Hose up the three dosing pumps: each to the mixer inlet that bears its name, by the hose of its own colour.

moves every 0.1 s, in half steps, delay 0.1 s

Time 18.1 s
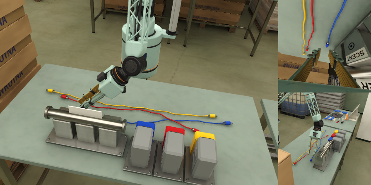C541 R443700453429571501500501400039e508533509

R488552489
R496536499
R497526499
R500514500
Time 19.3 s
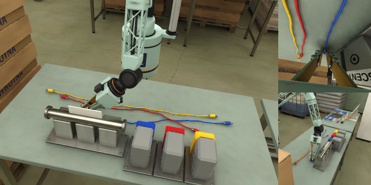C541 R440711451429570499501500400017e505544500

hold
hold
R499490503500496500500
R497476505500490500500
R497462510499482498500
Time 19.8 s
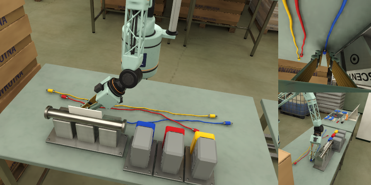C541 R440710451429570499502500400016e505544501

R496456514499476498500
R494458515500470500500
R494464515502466499500
R495474516502466499500
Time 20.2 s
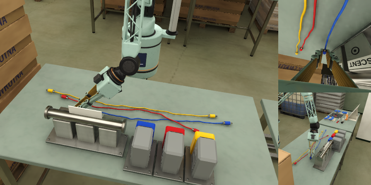C541 R440702453430570486520499402016e504533510

R497478516500466500500
R498482513500464500500
R497486516500464500500
R499488515499464498500
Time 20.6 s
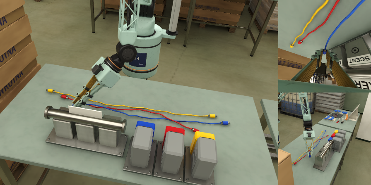C541 R439697456436570468545500410016e499525518

R498492513499464498500
R498492511500462500500
R498492511500462500500
R498494511501462497500
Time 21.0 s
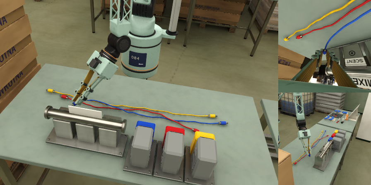C541 R439694460447570452567501426016e490520525

R496496508501462497500
R495496504499462498500
R494500502499462498500
R494502496499462498500
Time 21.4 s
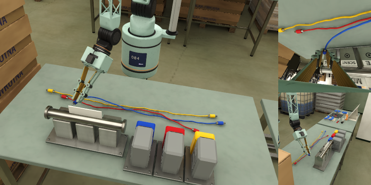C541 R438693462462571441585501447016e479517531

R492504490499462498500
R491510480497466497500
R490516472497470497500
R493516473499478498500
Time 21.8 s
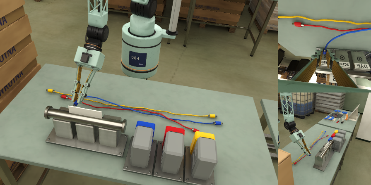C541 R438695460478571433595501470016e466519536

R494510481500486500500
R494504489498492501500
hold
hold
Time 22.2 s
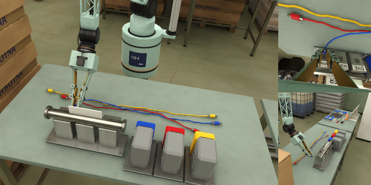C541 R437697456487571431598500482016e460522535

hold
R497498486
R497498473
R497498465502500499500
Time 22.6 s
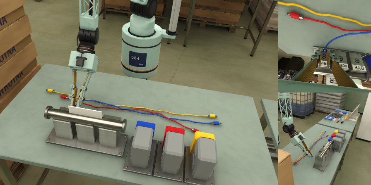C541 R436697455487570430598500482016e460522535

R495498466
R495498474
R496500482
R497500486
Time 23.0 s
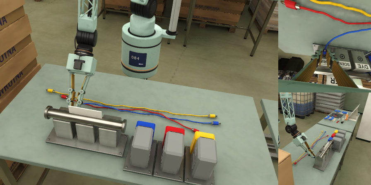C541 R435697448488571431598500482016e461523533

R497500484
R495500480498500501500
R494500475
R495500472496500501500
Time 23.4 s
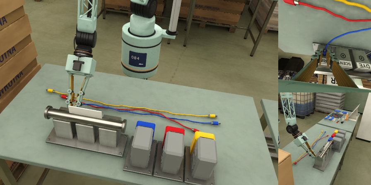C541 R435697445488571431598500482016e462523533

R492500465492502503500
R492500463
hold
R495498479494500502500
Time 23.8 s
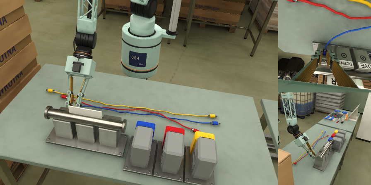C541 R435697444487571431598500482016e462524532

R496498489494500502500
R499498498496500501500
R501498504498500501500
R502498506
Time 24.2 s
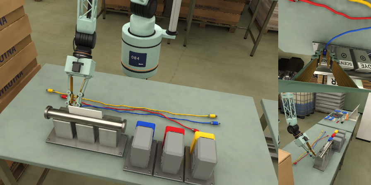C541 R435697444487572431598500482016e462524532

hold
hold
R501498504500500500522
hold
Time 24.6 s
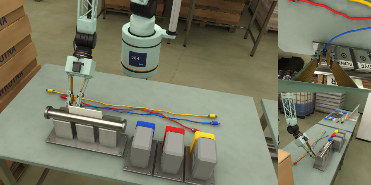C541 R435697444487571431598500482016e462524532

hold
R500500500
R500500500
R500496506
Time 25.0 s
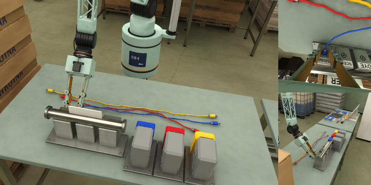C541 R435697444487571431598500482038e462523532

R502490512500504500500
R503482516500508500500
R503472527500516500500
R500464538500524500500
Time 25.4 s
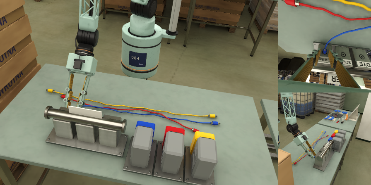C541 R435694447484571431598500478038e464521534

R499470540500532500500
R495482535502536499500
R493492530503538501500
R491494529503540501500
